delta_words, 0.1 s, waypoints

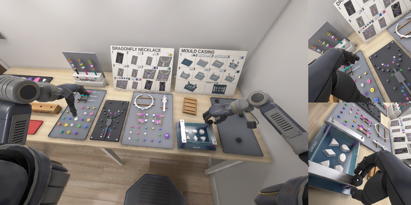R 311 581 313, 0 100 0, -96 0 27, 28, tips 15 25 124, 24 68 125, 6 68 125, -10 40 66, -21 39 59. L -333 435 328, 0 100 0, -9 0 -100, 96, tips 15 12 123, 21 -106 124, 4 -106 125, -13 -107 122, -28 -104 102. Base. Camera 665, 0 80 61, 100 0 0

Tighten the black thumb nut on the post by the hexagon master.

R away 2 ccw 14 close 1t499501500i500500500m500500500r500500499l500500499 L left 1 B500500500
